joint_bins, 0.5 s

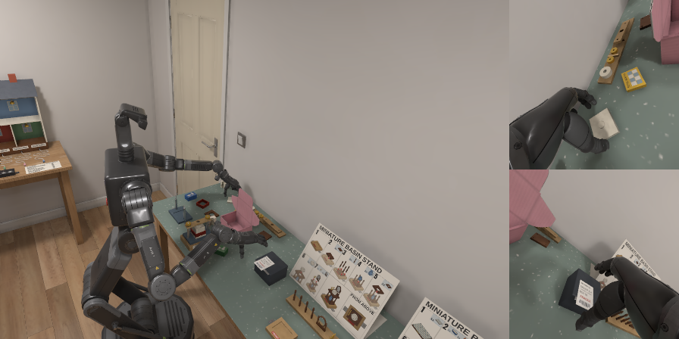R joints 7 40 -8 118 23 -60 16, 484 -299 152, 34 -5 -94, 93 16 33, 96, tips 15 -12 123, 21 106 124, 4 106 125, -13 107 122, -28 104 102. L joints 45 38 -44 64 66 -50 -20, 594 305 48, 1 -1 -100, -89 46 -1, 73, tips 15 -3 125, 24 -91 126, 6 -91 125, -10 -40 66, -21 -39 60. Torso joints 389. Base. Camera -4 -1302 1167, 37 80 -47, 92 -38 8

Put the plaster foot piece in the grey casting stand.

128 128 128 128 128 128 128 255 128 128 128 128 128 128 128 128 128 128 128 128 128 128 128 124 120 128 112 131 138 115 195 128 128 128 128 128 128 128 128 128 128 128 128 128 128 128 128 128 128 128
